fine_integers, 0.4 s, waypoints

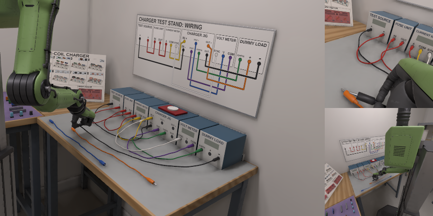R 314 -177 40, 19 29 -94, 90 -43 5, 0, tips 18 35 106, 19 52 109, 6 44 65, -10 42 57. Base. Camera -772 -648 536, 95 11 -31, 15 -98 11
31443,-17729,3995,-24950,-15866,-4748,0,1801,3542,10609,1902,5154,10859,613,4405,6532,-972,4217,5739,0,0,0

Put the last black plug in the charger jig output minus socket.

31358,-17536,4061,-24969,-15745,-4797,0,1818,3923,10440,2010,4631,10534,609,4420,6541,-970,4236,5737,4,0,5
